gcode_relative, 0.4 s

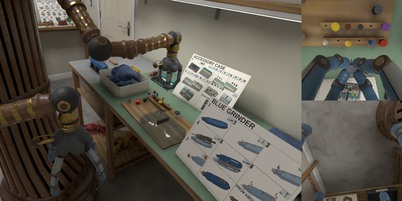R 503 -304 56, 0 0 -100, 0 100 0, 195, tips 0 -110 179, 109 0 179, 0 109 179, -109 0 179. L 656 378 125, 0 0 -100, -99 -12 0, 16, tips 0 17 179, 18 0 178, 0 -18 179, -18 0 178. Base. Camera 903 -734 663, -26 83 -50, 94 34 7

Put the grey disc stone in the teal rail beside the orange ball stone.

T1 G91 G1 X0.0 Y0.4 Z0.1
T2 G91 G1 X-18.3 Y87.9 Z15.5 A0.0 B0.0 C0.5 S0.9
